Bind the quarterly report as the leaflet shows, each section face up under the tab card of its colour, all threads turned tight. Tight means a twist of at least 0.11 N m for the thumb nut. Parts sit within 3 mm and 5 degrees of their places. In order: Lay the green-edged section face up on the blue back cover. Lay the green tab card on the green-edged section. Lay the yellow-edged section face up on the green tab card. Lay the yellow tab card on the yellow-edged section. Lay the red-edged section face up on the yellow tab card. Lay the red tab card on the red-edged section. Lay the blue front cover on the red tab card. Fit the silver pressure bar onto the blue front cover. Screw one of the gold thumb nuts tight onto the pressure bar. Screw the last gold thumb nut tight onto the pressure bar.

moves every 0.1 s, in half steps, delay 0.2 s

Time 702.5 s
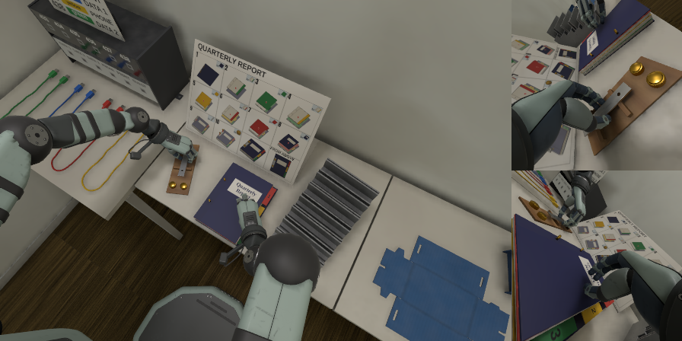C566 R487704309491589544485455588016t513526603i520555606m505555605r492533556e507608260 L438708355500600500401500513018t513477605i520446606m505446605r491466556e391613314

Lt502484495i499507497m500505497r500500497
Lt503476491i498511496m499508495
R501522490 Lt502477492m499509495
Rt496469501 Lm499510496r500500498
Li499511496r500500498
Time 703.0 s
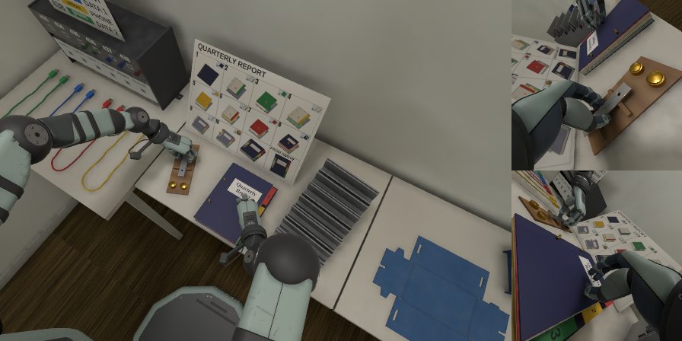C566 R487705309491589544485455588016t513526603i520555606m505555605r492533556e507608260 L437708355500600500401500513014t513475604i519448605m505448605r491466553e391613314

Rt496469501 Lr500500498
L503498499r500500498
Rt496469501 L503486499
L503470499r500499498
R503522491 L509458492500504500500
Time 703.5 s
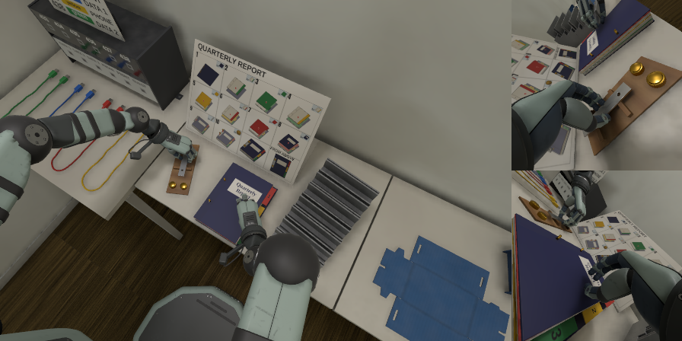C566 R486705309491589544485455588016t513527603i520555606m505555605r492533556e507608260 L438708355500600500401500513014t513475604i520448605m504448605r491466550e391613314

Rt497470501 L518454483500508500500
L532460469499514502500r500499498
L546472452499520502500
L561484438500526500500
L571494429500530500500
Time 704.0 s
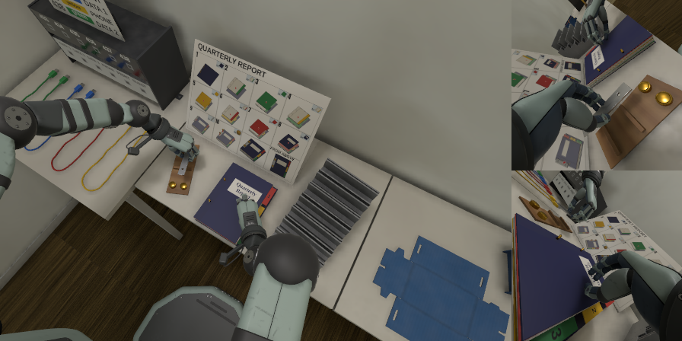C566 R487705309491589544485455588016t513527602i520555606m505555605r492533556e507608260 L443697350499600500402499521014t513475604i520448605m504448605r491465548e392602315

L576498425500532500500
L573498428500530500500
Rt496470502 L560502442500524500500
L542508457498518499500
L523508476498510499500
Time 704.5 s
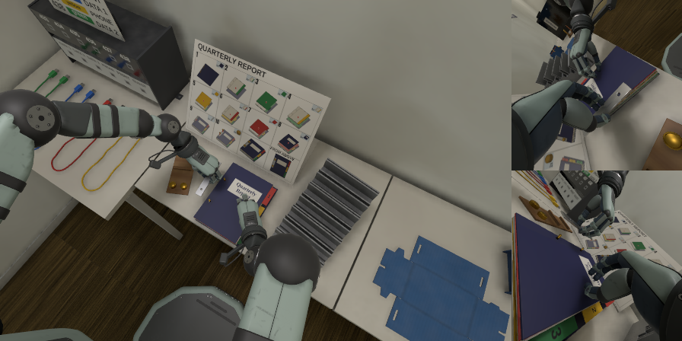C566 R487705309491589544485455588015t514527602i520555606m505555605r492533556e507608260 L462696331499600501412499548014t513475604i520448605m504448605r491465547e406596314

hold
hold
hold
hold
hold
L501502498
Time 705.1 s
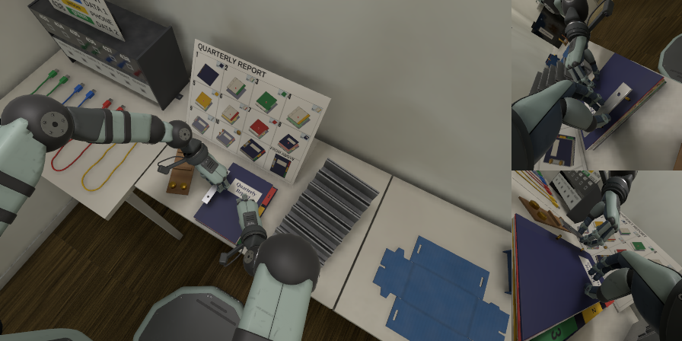C566 R487705309491589544485455588015t513527603i520555606m505555605r492533556e507608260 L466697327500600500415500553014t513475604i520448605m504448605r491465547e411598312

Rt496469501 L501506498
L500508500
L503508499
L503508499499500502500
L503510499
L501510498
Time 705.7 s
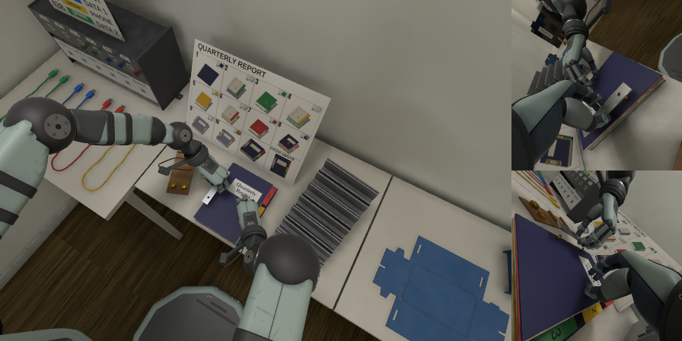C566 R487705309491589544485455588016t513527603i520555606m505555605r492533556e507608260 L466699327500600500415500553014t513475604i520448605m504448605r491465547e411599312

L501510498
L500510500498500499500
L502508501t501478492r500499500
L502508501
L501510498
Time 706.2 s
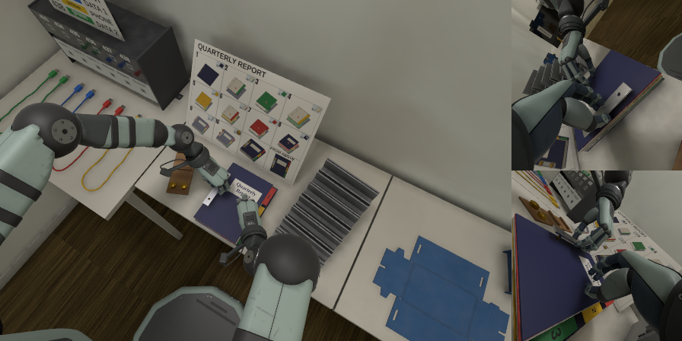C566 R487705309491589544485455588015t513527603i520555606m505555605r492533556e507608260 L466702327499600499415500553014t512475604i520448605m504448605r491464547e412602312

Rt496468501 L501512498
L501498498
hold
Lt502491496i499506498m500505498
hold
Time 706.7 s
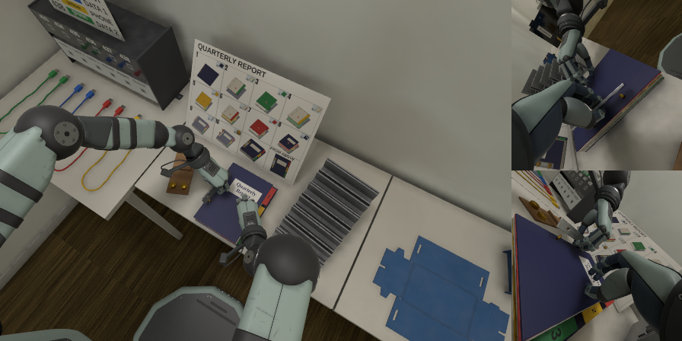C566 R487705309491589544485455588016t513527603i520555606m505555605r492533556e507608260 L466702327499600499415500553000t512461600i519455603m504455602r491464547e412604312

hold
Lt502492496i499507498m500504498
L501496498t502491496m500505498
L501490498t500508505i501497502m501497503r500503508
L497484501500498500500t500510505i501500502m501499504
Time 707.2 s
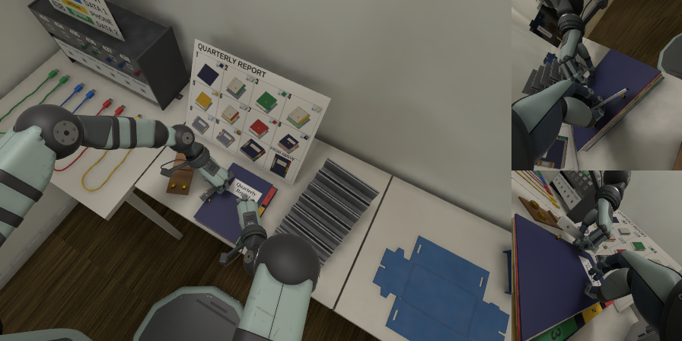C566 R487705309491589544485455588016t513527603i520555606m505555605r492533556e507608260 L466702327499600499415500553000t513460600i519456603m504456602r491464547e412603312

L494480506500496500500i501501501m501501502
L487482513500492500500t500505501i500504500m500504500
L480490521501488503500t501491498i499503499m500503498
L471494528502484501500t502482493i498506497m499506496r500499498
L466498533500480500500t503476490i497509495m499508495r500500497
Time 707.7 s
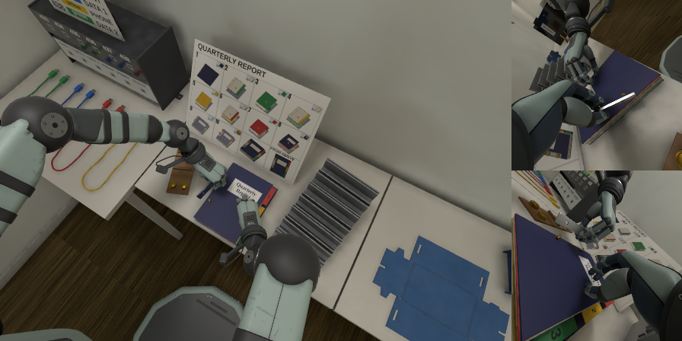C566 R487705309491589544485455588016t513527603i520555606m505555605r492533556e507608260 L464698329499600499413500549001t512470605i520456605m505457605r491467555e409599313

L462502536500478500500
L462504536500478500500r500500498
Rt496469501 L462502536500478500500r500500498
L464502536502478501500r500500498
L464502536502480501500r500500498
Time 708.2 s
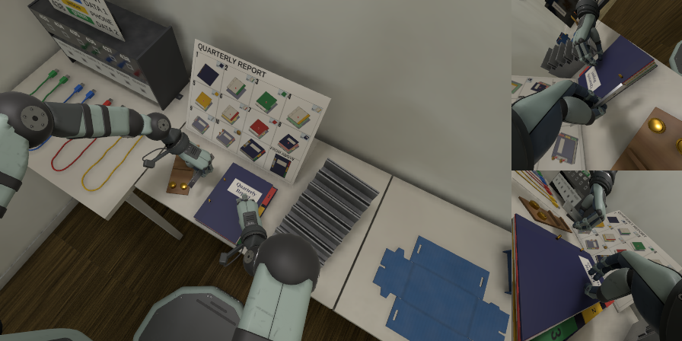C566 R487705309491589544485455588016t513527603i520555606m505555605r492533556e507608260 L454698339499600499405500531000t512460602i519456605m504459603r491466552e401598314

L462502536502480501500r500499498
L463502534502478501500r500499498
L466504533500480500500r500499498
L471508528500484500500
L477510524500486500500r500499499
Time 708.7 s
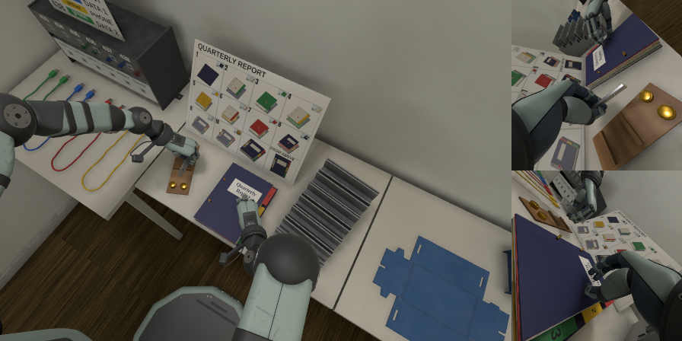C566 R486705309491589544485455588016t513527603i520555606m505555605r492533556e507608260 L443699349499600500401499511000t512460602i519456605m504459603r491465549e393599315

L483514518502488501500r500499499
L488520511502492501500r500499499
L494522506
L497524501500498500500
L500522500
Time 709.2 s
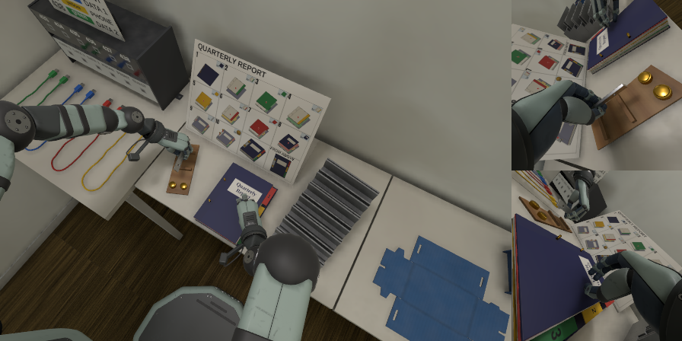C566 R486705309491589544485455588016t513527603i520555606m505555605r492533556e507608260 L437703355500600500400500500000t512460602i519456605m504459603r491464547e389604315

L502518501
L503514499
Rt496470502 L503510497
hold
hold
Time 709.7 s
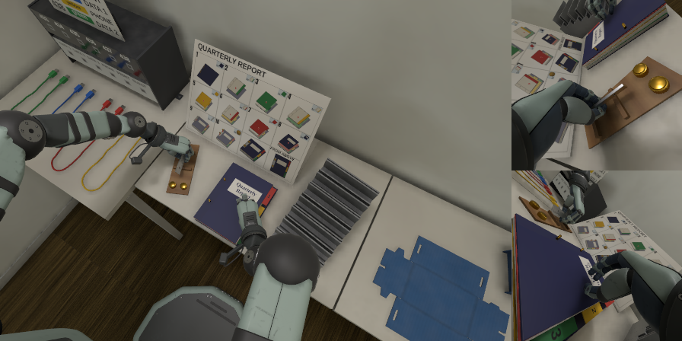C566 R486705309491589544485455588016t513527603i520555606m505555605r492533556e507608260 L437709355500600500400500499000t512460602i519456605m504459603r491464547e390610314

Rt496469500
Rt496468500
R503522492
Rt496468500
L501500498
Rt497468499
Rt497469499
Rt497470500
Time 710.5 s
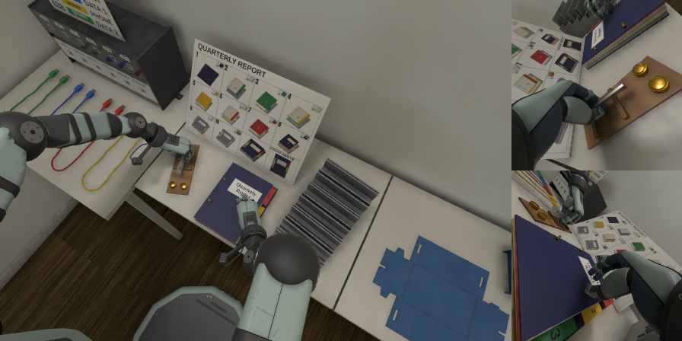C566 R486704309491589544485455588016t513527604i520555606m505555605r492533556e507607260 L437709355500600500400500499000t512460602i519456605m504459603r491464547e390611314

Rt497472501
Rt497474501 L501498498
Rt497473501
hold
R503522491
Rt497473502
Rt497473502
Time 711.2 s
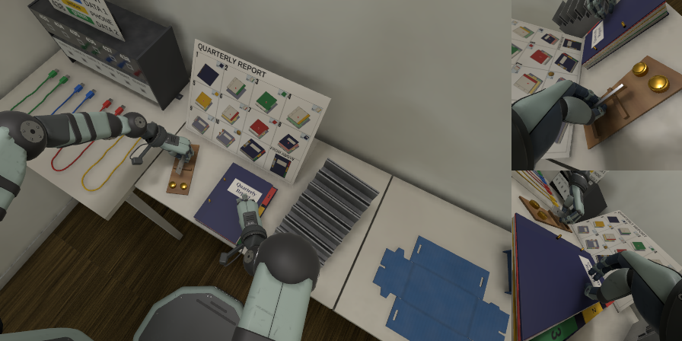C566 R487705309491589544485455588016t513526602i520555606m505555605r492533556e507608260 L437709355500600500400500499000t512460602i519456605m504459603r491464547e390611314

hold
hold
R501522492
Rt496473503
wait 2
Rt497472503 Lt502491496i499506498m500504498
Rt497471503 Lt500498500i500501500m500501500
Lt500501500i500499500m500499500
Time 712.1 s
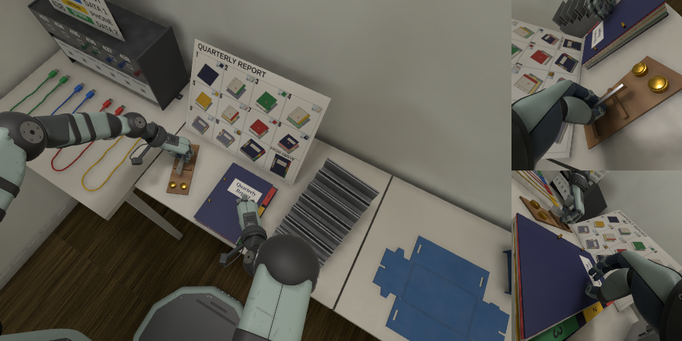C566 R487705309491589544485455588014t513528602i520555606m505555605r492533556e507608259 L437709355500600500400500499000t512460602i519456605m504459603r491464547e390611314

hold
Lt500500499i500499499m500499499
Rt497469502 Lt500500499
Lt500503500i500496500m500496500
R503522492 Lt500510501i500492500m500491501r500501503
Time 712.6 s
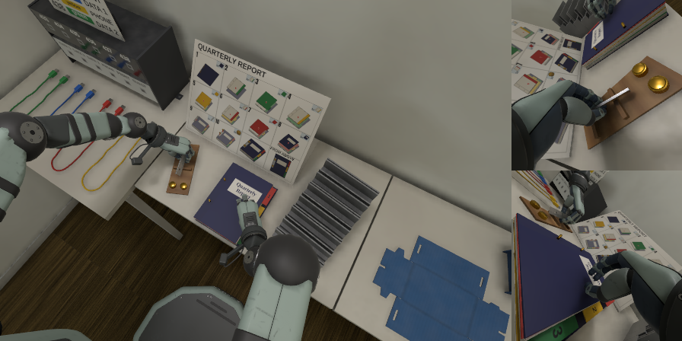C566 R487705309491589544485455588014t513528602i520555606m505555605r492533556e507608260 L437709355500600500400500499000t513462603i519454605m504457604r491464547e390611314

Rt497468502 Lt500515502i500489501m501487502r500502505
Lt500516502i501488501m501486502r500502506
Rt497467502 Lt500515501i501489501m501487501r500501505
Lr500500504
R503522492 Li500496500
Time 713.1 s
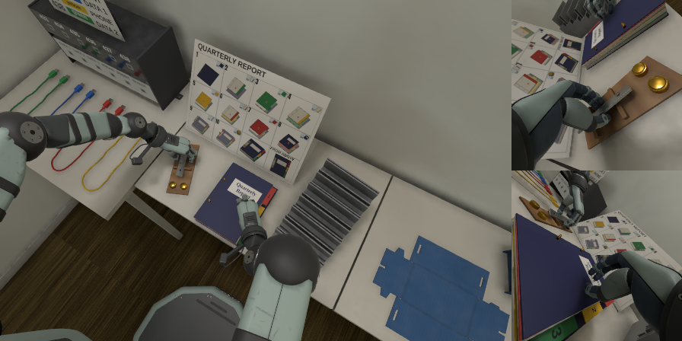C566 R487705309491589544485455588015t513528603i520555606m505555605r492533556e507608260 L437709355500600500400500499023t513478604i520441606m505442605r491466552e390611314

Rt497467500
hold
R503524492 Lt500501500
R501522492
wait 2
R503522491
hold
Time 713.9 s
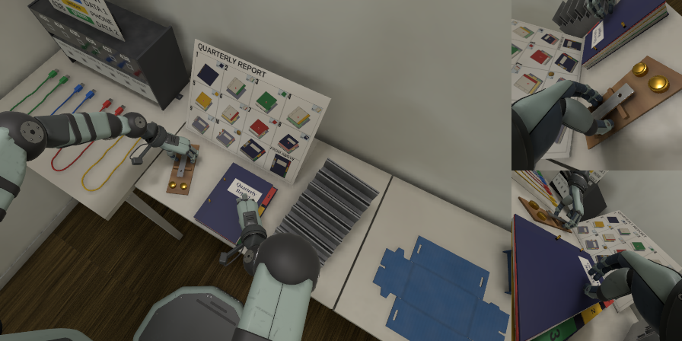C566 R487704310491589544485455588016t513526604i520555606m505555605r492533556e507607260 L437709355500600500400500499037t512486604i520436606m505436605r491466555e390611314

Rt497470500
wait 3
Rt496471501
hold
hold
Rt496472501
R501522490 Lt500497500i500504500m500503500
L501498498500504500500t500498500i500502500m500501500
Rt496471501 L501496498500508500500t501486498i499508499m500507498r500500499
L501494496498514499500t500498500i500502500m500502500r500500501
R503522491 L501494496498516499500t500496499i500504499m500503499r501500500
L503494497500512500500t500503501i501499500m500500501r500500501
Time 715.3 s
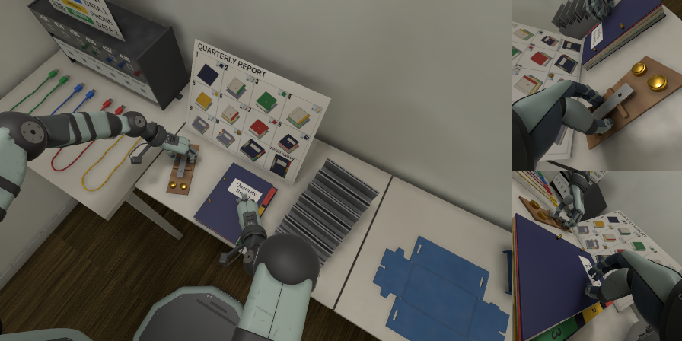C566 R487705309491589544485455588015t513527603i520555606m505555605r492533556e507608260 L436709355500600500400500502030t513482604i520439605m505438605r491466555e390611314

L503494499500506500500
L501496498500502500500
R503522492 Lt500501500i500499500
hold
Rt496471503 L502500501
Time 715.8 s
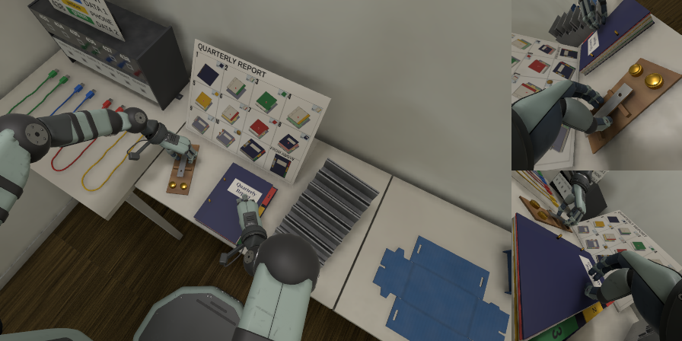C566 R487705309491589544485455588015t513527602i520555606m505555605r492533556e507608260 L437708354500600499401500512027t513481605i520441605m505440605r491466556e391612314

hold
hold
Lm500501500
Lt500496500i500503500m500504500
R503522492t496470502 Lt500495500i500504500m500505500
Rt496469501 Li500504500m500505500
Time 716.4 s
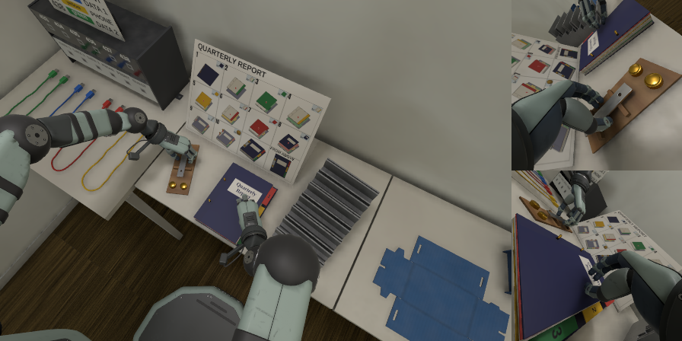C566 R487705309491589544485455588014t513528603i520555606m505555605r492533556e507608260 L437707355500600500401500511028t513481604i520440605m505441605r491466556e391612314

Lt500496500i500504500m500506500
Lt500496500i500504500m500506500
Rt497469501 Lt500501500i500504500m500501499
Li500505500
Lt500492498i499502499m500505498r500500499
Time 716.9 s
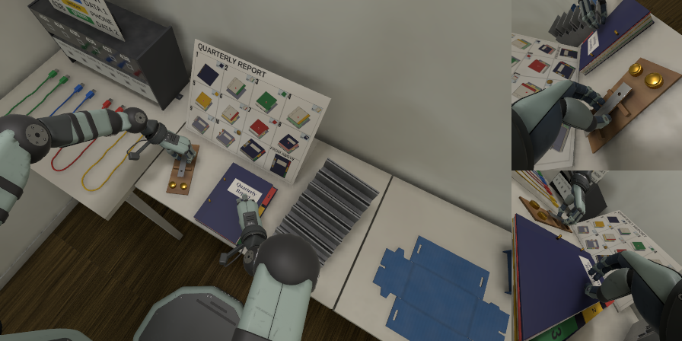C566 R487705309491589544485455588015t513527603i520555606m505555605r492533556e507608260 L437708355500600500401500511017t513477605i520446605m505447606r491466556e391612314

Lt501482495i499505498m500509497r500500497
Rt496469501 Lt502475492i498508497m499512496
Lt503476491m499512495
Rt496468501 Li499509497r500500498
Lt502484494m500510496r500500498
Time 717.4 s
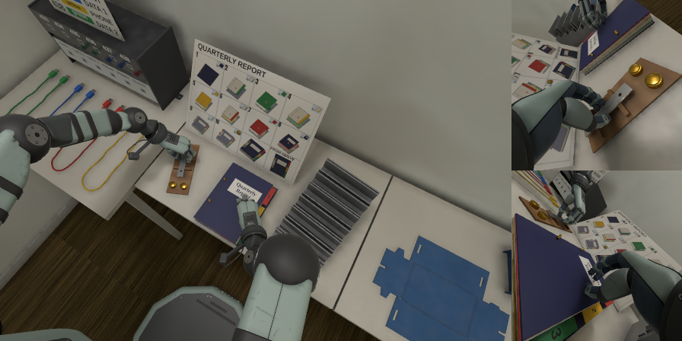C566 R487705309491589544485455588015t513527603i520555606m505555605r492533556e507608260 L437707355500600500401500511014t513475604i520448605m505448605r491466553e391612314

Lt501483493r500500498
L499498496t501482493m500511495r500500498
Rt497468501 L499484496i499506498r500500498
L506466494499502502500
L515454488499506502500r500499498
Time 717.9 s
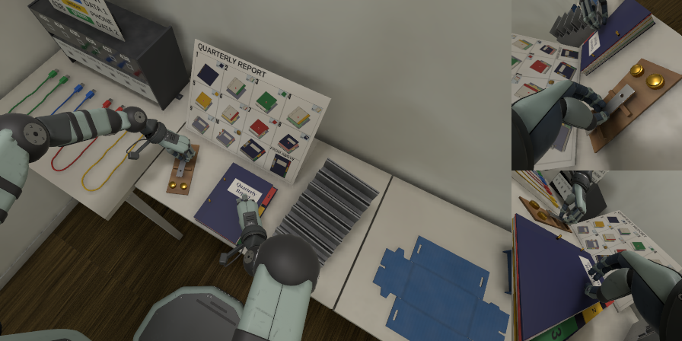C566 R487705309491589544485455588015t513527603i520555606m505555605r492533556e507608260 L437706355500600500401500511007t513471603i520452604m506450605r491466551e391611314

L527458475500512500500
L538470462500516500500
L553480448500522500500e525474500
L567490438500528500500r500499499
L572496431500530500500
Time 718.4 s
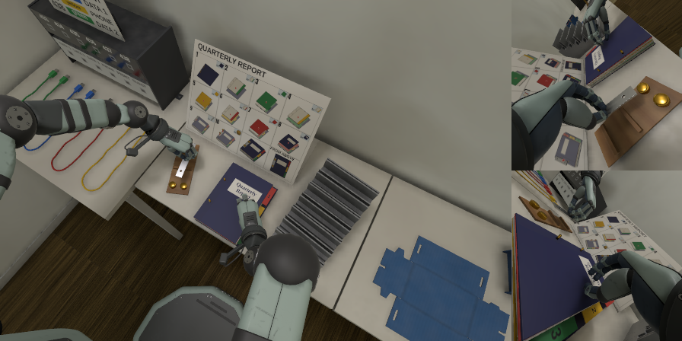C566 R487705309491589544485455588015t513527603i520555606m505555605r492533556e507608260 L442697350500600500402500519003t513468603i519458602m507448607r491465548e393600315

L574498430500532500500
Rt496469502 L569502435500530500500
L557506443500524500500
L538512462500516500500
L518516485
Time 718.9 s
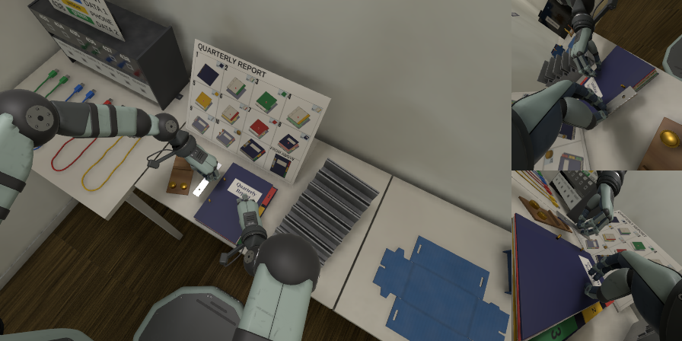C566 R487705309491589544485455588015t514527603i520555606m505555605r492533556e507608260 L461696332500600500411500546002t513468603i519458602m507448607r491464547e407596313

Rt496468500 L505512497
hold
R503522492 L500502500
hold
hold
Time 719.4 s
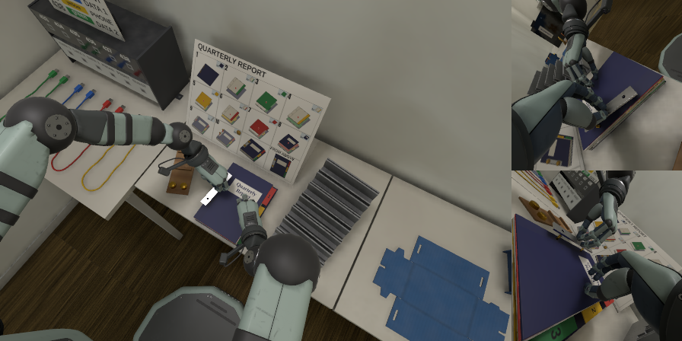C566 R487704309491589544485455588015t513527603i520555606m505555605r492533556e507608260 L466699327500600500415500552002t513468603i519458602m507448607r491464547e412599312

L501498498
L500498500498498499500
L499498502494496498500
L499498502493494496500
L499500502491490495500
L499500502489490494500
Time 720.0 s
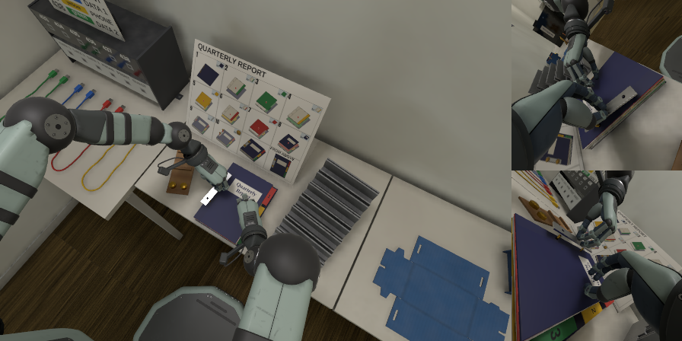C566 R487704309491589544485455588016t513526603i520555606m505555605r492533556e507608260 L466699327501600498414501551002t513468603i519458602m507448607r491464547e410599312

L499502502492490493500
L499502502494492494500
Rt495470501 L500502500495494496500
hold
hold
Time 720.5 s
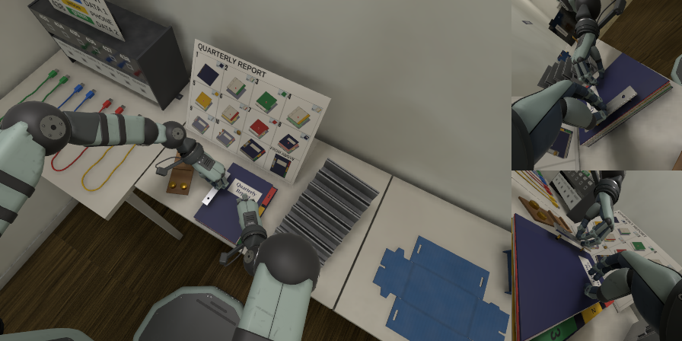C566 R487704309491589544485455588016t513526603i520555606m505555605r492533556e507608260 L466699328507599491410511543002t512468603i519458602m507448607r491464547e406604313

hold
hold
hold
hold
L503502499
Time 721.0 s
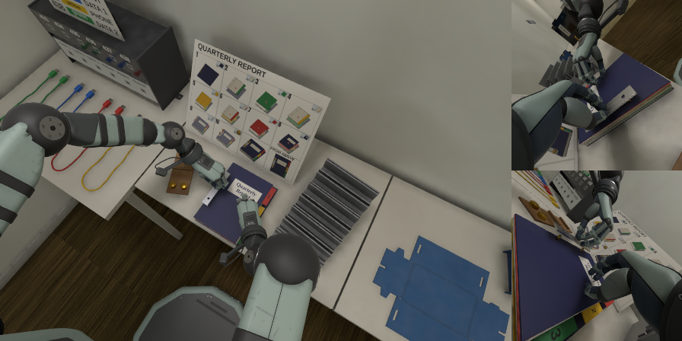C566 R487704309491589544485455588016t513527603i520555606m505555605r492533556e507608260 L465699328508599490410511542002t512468603i519458602m507448607r491464547e405604314

L503502499501500498500
L503502497503500499500
L501504496503500499500
hold
L501504498
Rt496470501
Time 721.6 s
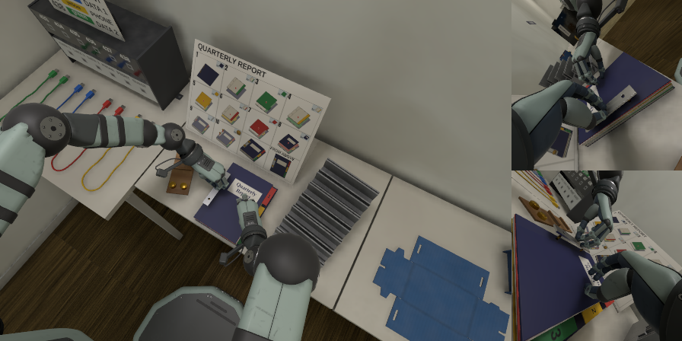C566 R487704309491589544485455588016t513527603i520555606m505555605r492533556e507608260 L466700328509599491410512542002t512468603i519458602m507448607r491464547e405604313

L503502499
L503502499
L501504498
L501504498
hold
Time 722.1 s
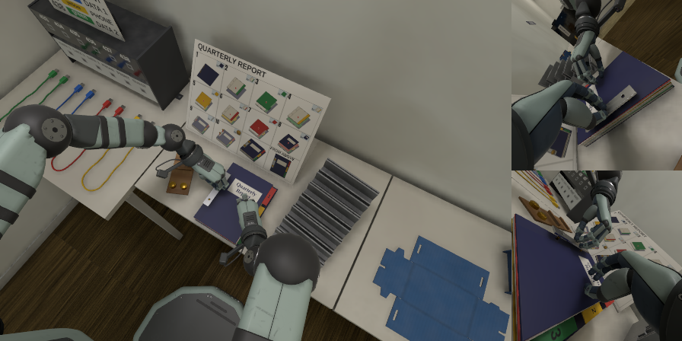C566 R487704309491589544485455588016t513527603i520555606m505555605r492533556e507608260 L466701328509599491410512542002t512468603i519458602m507448607r491464547e405605313

L503502499
Rt496469501
hold
hold
hold
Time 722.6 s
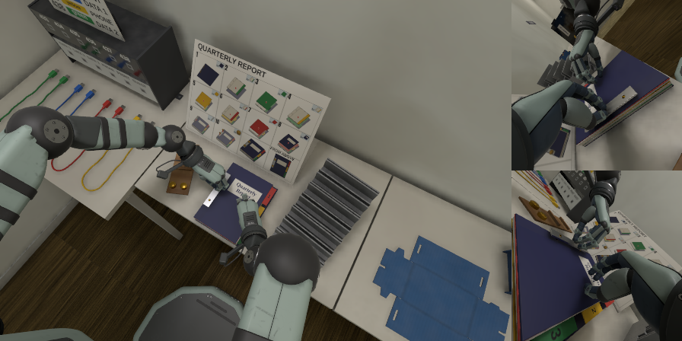C566 R487704309491589544485455588016t513527603i520555606m505555605r492533556e507608260 L466702328509599491410512542002t512468603i519458602m507448607r491464547e405606313

L503502499
L503504499
L501506498
L501506498
L503506499
L503504499
hold
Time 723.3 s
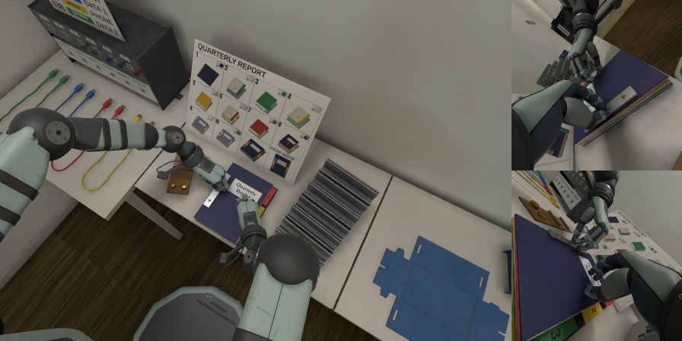C566 R487704309491589544485455588016t513527603i520555606m505555605r492533556e507608260 L466703328509599491410512542002t512468603i519458602m507448607r491464547e405607313

hold
Lt502487494i500498500m498511494
Lt501498499i501491502m499503497r500501503
Lt501510501i501484503m499494498r500500505
Rt496468501 Lt501515502i501484503m500491499r500502507
Lt500515502m499490501r500502506
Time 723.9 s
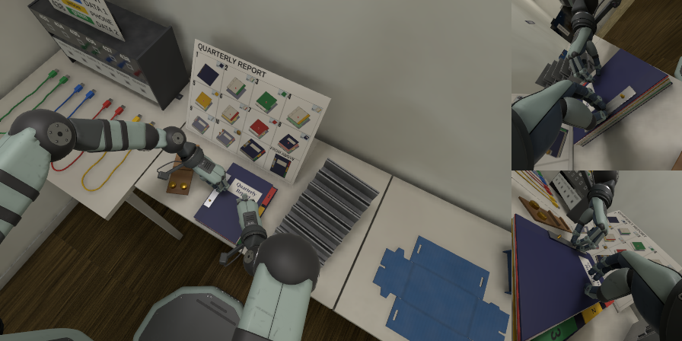C566 R487704309491589544485455588016t513527603i520555606m505555605r492533556e507608260 L466703328509599491410512542006t512469603i519452603m506448605r491465549e406608313

Lt500508501m499495501
Li500498500
hold
Rt495468500
hold
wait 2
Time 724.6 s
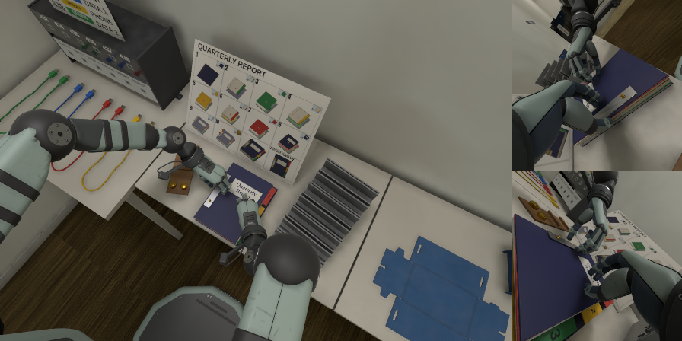C566 R487704309491589544485455588016t513526604i520555606m505555605r492533556e507608260 L466703328509599491410512542032t513483605i520438605m505438606r491467556e406608313

L501494498
L501482498
L500472500500498500500
L497466501500492500500
L491472501501484503500
L485484501501474504500
